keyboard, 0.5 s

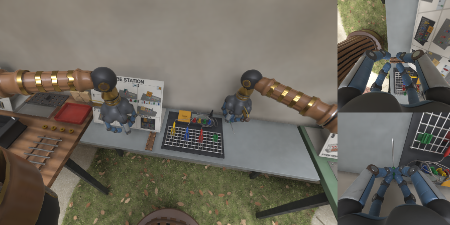R 349 686 527, 0 100 4, -72 -2 69, 9, tips 0 -14 177, 14 1 178, 1 14 177, -14 -1 177. L -211 600 411, 1 100 2, -57 -1 82, 29, tips 0 24 179, 25 0 179, 0 -24 179, -24 0 179. Base. Camera 769, 0 77 64, 100 0 0

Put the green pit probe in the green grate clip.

R> a75 r9 s52 i3 e11 x9 index -1 2 0 middle 2 -1 -1 ring 1 -2 0
